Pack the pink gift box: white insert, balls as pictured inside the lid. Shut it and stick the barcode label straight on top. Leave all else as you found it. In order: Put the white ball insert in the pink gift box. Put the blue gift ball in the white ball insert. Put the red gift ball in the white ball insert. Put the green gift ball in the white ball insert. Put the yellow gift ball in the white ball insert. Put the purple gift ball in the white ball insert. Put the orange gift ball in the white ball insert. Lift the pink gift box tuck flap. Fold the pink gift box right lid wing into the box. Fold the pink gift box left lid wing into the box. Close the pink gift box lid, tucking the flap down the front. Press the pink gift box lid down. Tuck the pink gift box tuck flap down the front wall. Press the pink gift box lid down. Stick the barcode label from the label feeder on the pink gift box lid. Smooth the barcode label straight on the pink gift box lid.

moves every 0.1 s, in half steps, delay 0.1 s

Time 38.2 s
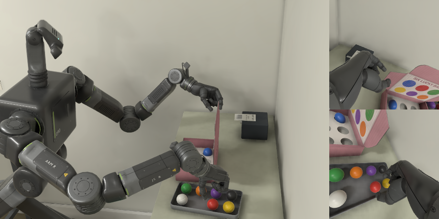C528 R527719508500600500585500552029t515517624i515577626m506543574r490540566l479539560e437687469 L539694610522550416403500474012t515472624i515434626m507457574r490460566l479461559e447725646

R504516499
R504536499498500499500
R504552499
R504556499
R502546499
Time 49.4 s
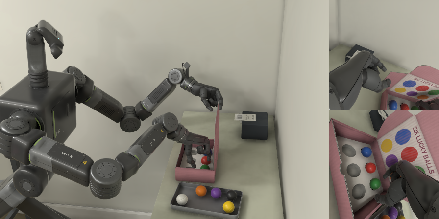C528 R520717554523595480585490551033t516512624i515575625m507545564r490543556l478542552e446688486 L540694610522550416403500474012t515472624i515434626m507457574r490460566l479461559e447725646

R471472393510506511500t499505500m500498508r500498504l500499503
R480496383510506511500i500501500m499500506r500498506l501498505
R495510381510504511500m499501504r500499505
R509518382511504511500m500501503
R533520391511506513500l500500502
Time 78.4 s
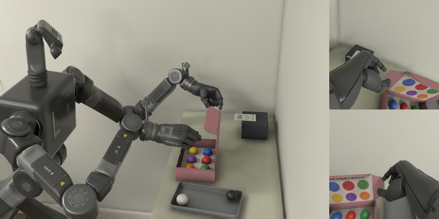C528 R515687537562565544576464446013t515527625i515567626m506544574r491540566l479539559e430696464 L540694610522550416403500474012t515472624i515434626m507457574r490460566l479461559e447725646

R522526456536496514500
R525528461535496516500
R529526468536496514500
R541524480538494514500
R550522491534496513500
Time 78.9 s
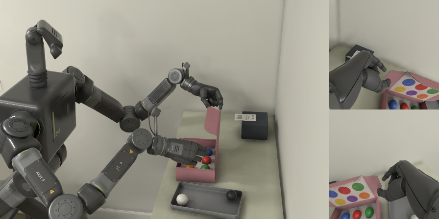C528 R521693529553554565581491442013t515527625i515567626m506544574r491540566l479539559e424699460 L540694610522550416403500474012t515472624i515434626m507457574r490460566l479461559e447725646

R538514498523498508500
R516510500
hold
R501502498
Re502484492
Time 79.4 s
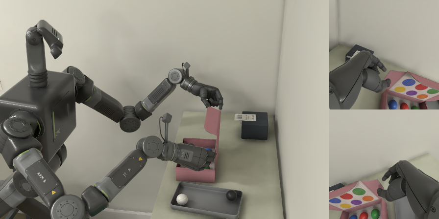C528 R525694529550549571582500442013t515527625i515567626m506544574r491540566l479539559e425700462 L540694610522550416403500474012t515472624i515434626m507457574r490460566l479461559e447725646

hold
hold
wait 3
R502506501
hold
hold
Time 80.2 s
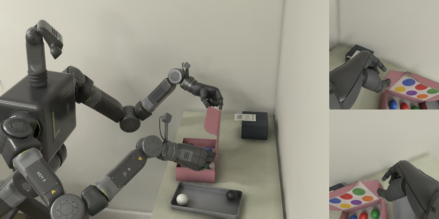C528 R525694529550549571582500442013t515527625i515567626m506544574r491540566l479539559e425699461 L540694610522550416403500474012t515472624i515434626m507457574r490460566l479461559e447725646

hold
R512506503499498502500 L506506491
R519508507 L512510485
R525514515 L517516476
R526520519 L516520471
R526524528 L513524466
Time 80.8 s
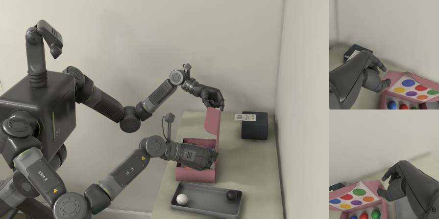C528 R528696531549550571582500443013t515527625i515567626m506544574r491540566l479539559e428700464 L542696607522550416403500474012t515472624i515434626m507457574r490460566l479461559e448725643

R524524527 L511524466
R517518521 L509518475
hold
L502504499
Rt499504500i500496500 Lt500497500i500504499
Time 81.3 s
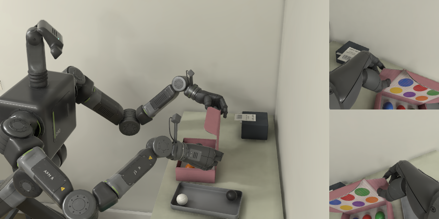C528 R532699536549550571582500443013t515527625i515567626m506544574r491540566l479539559e430701469 L543699602522550416403500474012t515472624i515434626m507457574r490460566l479461559e448726640

Rt500506500i501494500 Lt500495500i500506500
Rt500506500i501493500
Rt500506500i501493500 Lt500496500i501505500
Rt500506500i501494500 L502502499t500496500i501506500
Rt500506500i501493500 Li501506500
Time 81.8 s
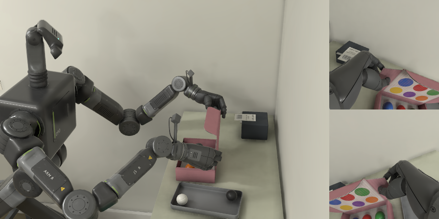C528 R532699536549550571582500443003t515534625i516559626m506544574r491540566l479539559e430701469 L543699601522550416403500474004t515468624i515440626m507457574r490460566l479461559e448726640

Rt500506499i500493499 Lt500496500i500506500
Rt500506499 Lt500496500i501506499
Rt500505498i500495498 Lt500496500
Rt501510497i502492497m501500498r500500498l500501498 Li500501500
Rt501513495i502489495m501500497r500500497l501500497 Lt500496499i500504499
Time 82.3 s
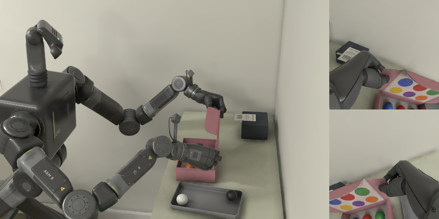C528 R532699536549550571582500443000t515539625i516553626m506544574r491540566l479539559e430701469 L543699601522550416403500474000t515463625i517447626m507457574r490460566l479461559e448726640

Ri502489496l501500497 Lt501493497i502509497m500500498r500500497l500500498
R501504498500502500500m500500497r500500497l501500498 L500504500500498500500t501489496i502513495m500500497l501500497
R491504502498514501500m500500497r499500497l500500498 L490504499502484501500m500500497r500500497
R481504509498530501500m500500497l500500498 L480504499502470501500t501488496m500500497r500500497l501499497
R474502514497540503500m500500497r500500497l500500498 L471502494501460502500m500500497r500500497
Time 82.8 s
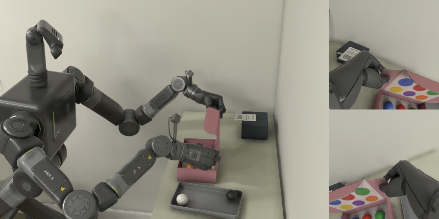C528 R531699536553551568579500438000t515540624i517552625m507544569r490540562l479539555e431703471 L542699601528550418405500468000t515462624i517450625m507457571r490460563l479461556e445729639

R474502518497540503500e525508540 L470504490501460502500m500500497l500499498
R479502523497538505500m500500497r500501497l500501498e531500548 L471504484502460501500m500500497r500500497l500500498e480518476
R482502530497538505500e538496558 L473504478502458501500e486510492
R484502535496536507500t503509497i502488495m500500497r500501498l500501498 L473504470500458500500t502491497m500500497r500499497l500499498e494502500
R485504540494534509500 L474506466498460499500e502498499
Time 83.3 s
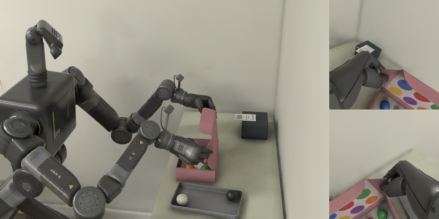C528 R525699540571555545554501416000t514543623i517554626m507544565r490541558l479540553e437706483 L535699600554552434422500437000t514459623i516448626m507456567r490460559l479460553e439734635

R491506543493530511500m500501498r500501498l500501499 L475510462498460499500e510494494
R491508543495524511500 L477512461496460499500m500499498r500499499l500499499e515490492
R485514533499516504500 L473518470495464495500e506496493
R475522524503506495500r499502499 L466526479494470492500e488510491
R468532518505498489500 L462534486493474488500t500492497i503515495m500499499r499499499e476518498
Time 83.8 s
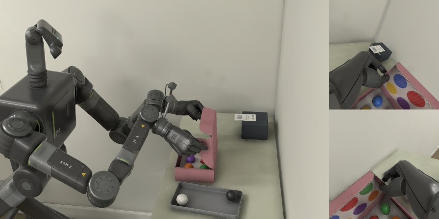C528 R521700547576560527534500406000t516541624i517556626m507545563r490542556l478541551e442706495 L529700595576547455448500414000t516460624i516446626m507456563r490458557l478458551e438735634

R467536516506492487500 L463538490491476487500e474518505
R471542515506490487500 L468546496492478485500e467518506
R474546512507488488500t500508497 L472548497493480486500e463520498
R478548511508488486500 L476550496495482486500
R480548507508488486500 L480548497495484486500
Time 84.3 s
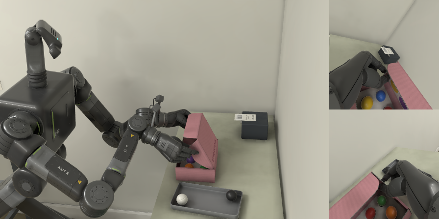C528 R513707548582548532537499407000t515541624i517557626m507545563r490543556l478541551e434714489 L520707596589533469468500405000t516461624i518446626m507455563r490458556l478458551e428740635

R484542498507486488500 L486544505495486488500
R487536488506486491500 L493538511496488491500
R493524488 L500524508500494494500
Rt502513496i502484494 L504516501501498498500
L506512502
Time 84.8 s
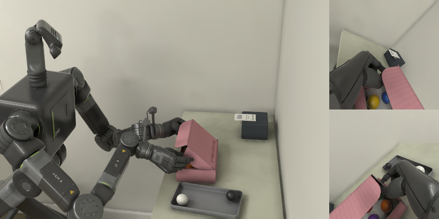C528 R509713548583538539543499410000t516537625i517556626m507545563r490543556l478541551e428718484 L517712598595523477477500403000t516462624i518450625m507455563r490458556l478458551e422742635

hold
R501508498
Rt500507498i500492497 Li500508496r500499499
Rt499500500i499500500 Lt501492498i500507497
Rt500499500i500501500 Lt501493498i500506498r500499500
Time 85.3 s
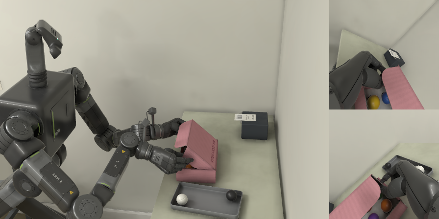C528 R509713548583539539543499410000t516535625i517557626m507545563r490543556l478541551e428718484 L517713598595523477477500403000t516462624i517450625m507455563r490457556l478458551e422743635

Rt500499500i501502500 Li500506498
Rt500499500i501502500 Lt500494498i500505498m500501501r500500501
Rt500499500i500503500 Ll501501501
Rt499495499i498507499m500499504r500498504l500499502 Li501503499m500501502r500501501
Rt499494499i498505499m500498507l501498505
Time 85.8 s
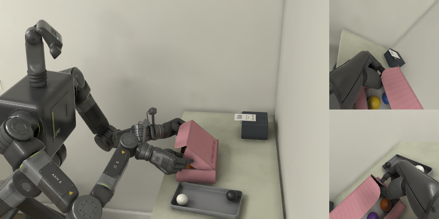C528 R509713547582539541544500410006t516532625i517561626m507545564r490543556l478541552e427718483 L517713598595523477477500403000t516464624i517451625m507456564r490457557l479459552e422743635

Rt499496499m500499507r500498507l500499504 Lt501493498r500500501l500500501
Rt499500500i499500500m500500503r500500504 Lm500500501r500500501
R491504502t500502500m500500502r500500504l500500502
R472504503m500500502e497500495 Li500502499
R456506503t500494500i500506500m500499503r500500502e492502492
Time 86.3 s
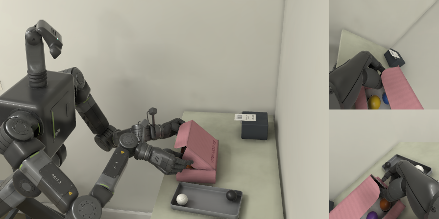C528 R507713548582539541544500410009t515530624i515564626m507543571r490541564l478540557e427719483 L517713598595523477477500403000t516464624i518451625m507456565r490458558l478459553e422743635

R452504502t500493500i500507500m499500502r500500502l501500502e490504491
R459498491491496502500m499500502e493494481
R474486474478490504500t500497500r500499501e498474460
R489472464467484506500m500501501r500499501l500500501e507456450
R502464469463482507500l500499501e516446457
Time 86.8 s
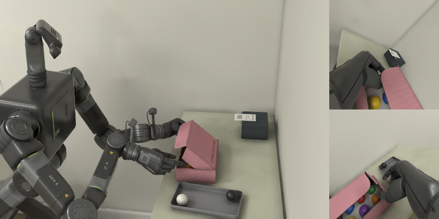C528 R497710544579546540550490414019t515523624i515571626m506543574r490540566l479540559e424716475 L517713598595523477477500403000t516463624i517451625m507456565r490458558l478459553e422742635

R515454483463484507500e530440473
R525446498463484507500e542436491
R528442510463484507500e548432500
R531440515463482507500e548430505
R531442517463482507500e545428508
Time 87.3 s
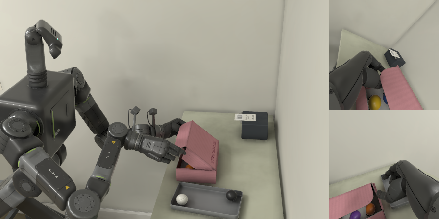C528 R501699543571561534561470427020t515522624i515571626m506544574r490540566l478539560e431704472 L517713598595524478477500403000t516464624i517451625m507456565r490458558l478459553e422742635

R529452522463482507500e544434514
R526464536464484505500e545438526
R523482554464484505500e547446542
R520494565465484505500e544452551
R518500571463482507500e543452557
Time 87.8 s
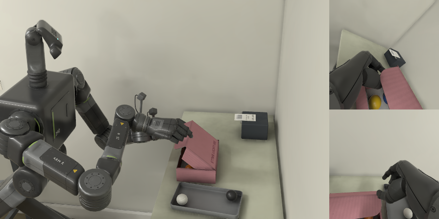C528 R507689553563575522573452452020t515522624i515571626m506544574r490540566l478539560e443689479 L517713598595524478477500403000t516464624i517451625m507456565r490458558l478459553e422743635

R517504567467484506500
R515512558472488505500
R515522545481492503500
R514534533
R512534518498498501500 Lt500496499i500501500
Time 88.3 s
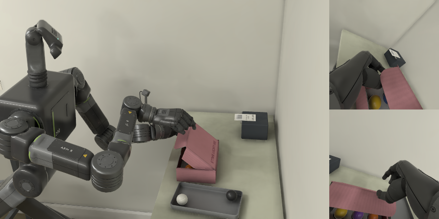C528 R511693566559580511579446470020t515522624i515571626m506544574r490540566l478539560e449685491 L518713598595524477477500403000t516464624i517451625m507456565r490458558l478459553e422743635

Lt500499500i500499500
R504508501 Lt500501500
Lt500502500i500499500
Lt500502500i499497501
Lt500503499i499496501
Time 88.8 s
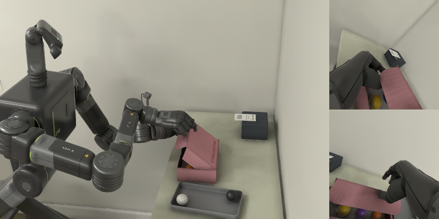C528 R511695567558580511579447470019t514523624i515571626m506544574r490540566l478539560e449686492 L518714598595524478477500403000t516466625i517451625m507456565r490458558l478459553e422743635

Lt500509500i498485501m500501503r500500502l500501502
Rt501498501 Lt500512500i498484500m500500506l501502503
Lt500511500i499489499m500500506r500503504l500501502
Lt500507499i500496499m500500502r500502504l500500502
L492504500m500500502l500500502
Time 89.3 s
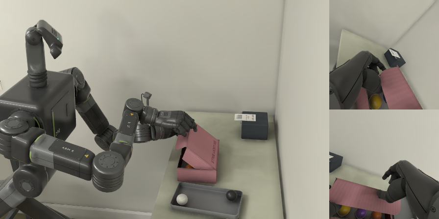C528 R511695567558581511579447470019t515523625i515571626m506544574r490540566l478539560e449686492 L518714598594524477477500403017t515478624i516436625m507456571r490460562l478460555e422743635

L474504503i500501500m500500502r500500502
L458504509t500498500r500500502l501500502e475506514
Rt502498500 L454504510t500495501m500500502r500500502e472506519
Rt501498500 L465498530501502504500t500502501i499492500l500500502e478500536
L486488567505508512500t500502501e489488565
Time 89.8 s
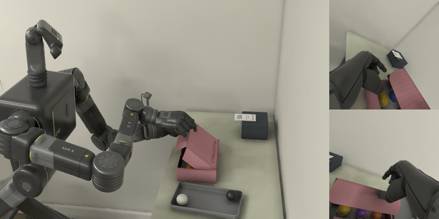C528 R511695567558581511579447470021t516522625i515571626m506544574r490540566l478539560e449686492 L508714601594525477476500403016t515477624i515435625m507456574r490460565l479460558e416744639

L515480576508518517500t500501500e509476581
L542484551509526519500l501500501e534470567
Rt499501500 L564490515507528520500t500498500e556466540
L576496494508528523500e568462524
L580498486508530523500e574458518
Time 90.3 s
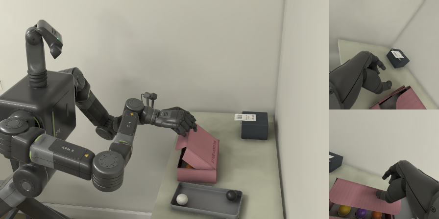C528 R511695567558580511579447470021t516521625i515571626m506544574r490540566l478539560e449686492 L516710611584539463460501408021t515478624i515429625m507456574r490460566l479461560e421739652

Rt499501499 L581498484508532525500e574456516
L581498484506532524500e574452511
L581496484506530522500e573448507
Rt499500500 L577502481507532520500
L568506479507534519500
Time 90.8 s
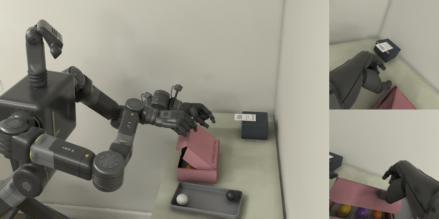C528 R511695567558580511579447470020t515523624i515571626m506544574r490540566l478539560e449686492 L537710607561558445436495424020t515478624i515429625m507456574r490460566l479461560e441726655

L559510474506536516500
Rt499499500 L549512472505538512500
L543514470504538509500
L541516470502538507500
L541518470502538507500
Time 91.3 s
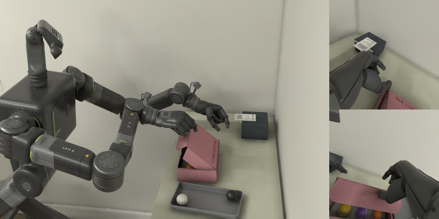C528 R511695567558580511579447470020t515522624i515571626m506544574r490540566l478539560e449686492 L548712600535565432416490447020t515478624i515429625m507456574r490460566l479461560e450718655

L540518467504538509500
L537518464504538509500
Rt500499501 L533520463504538507500
L525522461503538505500
L517522459504538501500
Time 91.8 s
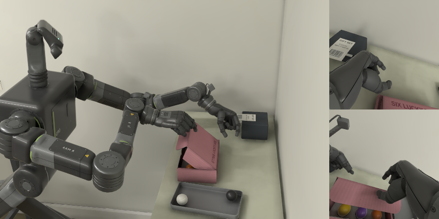C528 R511695567558580511579447470020t515522625i515571626m506544574r490540566l478539560e449686492 L555716592507568427404485477020t515478624i515429625m507456574r490460566l479461560e459709649

L509526453504538499500
L503530451507538498500
L501530449507538498500
L499528450507538498500
Rt500499500 L496528447507540498500
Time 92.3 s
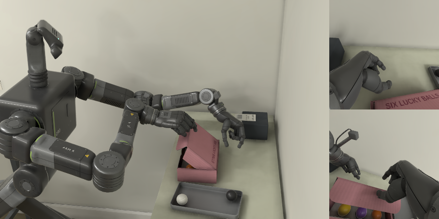C528 R511695567558580511579447470020t515522625i515571626m506544574r490540566l478539560e449686492 L554723580484571432401487509020t515478624i515429625m507456574r490460566l479461560e466703638

L492526444507540498500
L490526437506538500500
L489524433508538500500
L492520446508530500500
L498512468
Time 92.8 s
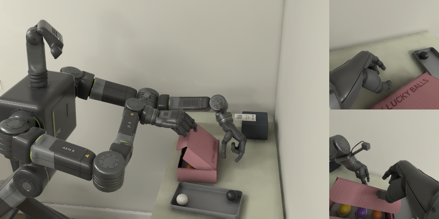C528 R511695567558580511579447470020t515522625i515571626m506544574r490540566l478539560e449686492 L550728566464575444409486539020t515478624i515429625m507456574r490460566l479461560e471692622

hold
hold
hold
Rt500500499
hold
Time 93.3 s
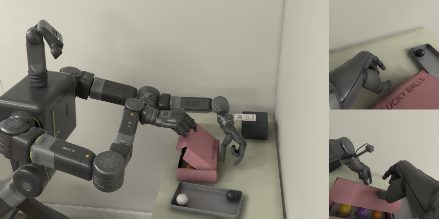C528 R511695567558580511579447470020t515522625i515571626m506544574r490540566l478539560e449686492 L549728565463576446410485541020t515478624i515429625m507456574r490460566l479461560e472691621

L509504498
R503502497 L511504499
L511504499
hold
R502504499t500500501
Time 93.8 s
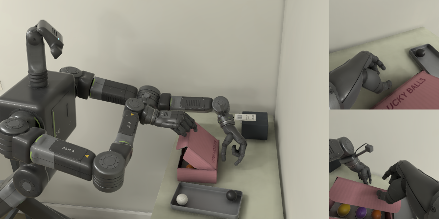C528 R511695567558580511579447470020t515522624i515571626m506544574r490540566l478539560e449686492 L550728566463576446410485540020t515478624i515429625m507456574r490460566l479461560e472690620

hold
hold
R496516499501500496500e501494498 L501506498
R487532501501500490500t500499500 L492506498501500498500
R485546502499500481500 L490506499
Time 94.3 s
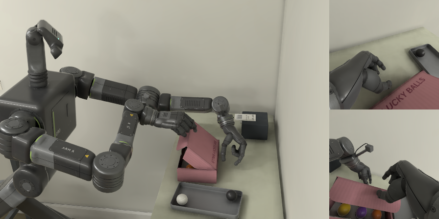C528 R510697567561579511578444470020t515523624i515571626m506544574r490540566l478539560e448687491 L549728566464576446410486540020t515478624i515429625m507456574r490460566l479461560e471692622

R487550503496500476500
R494550500497500479500 L502504499
R498550499498500483500e494518500
R502548499e496512501
R502546499501500498500e498510501 Lt500502500
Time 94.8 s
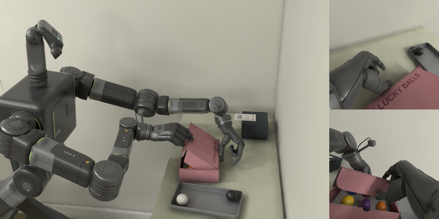C528 R508708567572569510568433471021t515522624i515572626m506544574r490540566l478539560e446694491 L548728566464576446410486540019t515476624i515429625m507456574r490460566l479461560e470695624

R501544498501500511500
R498540499503500521500 L505504497
R498530499504500530500 Lt500503500
R501522498505500535500
R502512499505500528500 Lt500503500
